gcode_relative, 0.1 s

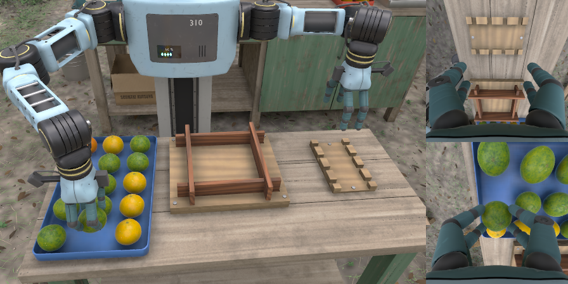R 579 -213 96, 1 0 -100, -100 0 -1, 36, tips 19 -26 130, 19 26 131, -19 27 131, -19 -26 130. L 379 388 201, 0 0 -100, 100 1 0, 100, tips 19 58 131, 19 -58 131, -19 -58 131, -19 58 131. Base. Camera 1055 -17 692, -76 9 -65, 10 99 3

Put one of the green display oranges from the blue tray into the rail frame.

T1 G91 G1 X-8.7 Y19.3 Z7.4 A-0.3 B-1.0 C0.0 S21.0
T2 G91 G1 X0.0 Y0.0 Z0.0 A0.0 B0.0 C0.0 S99.3
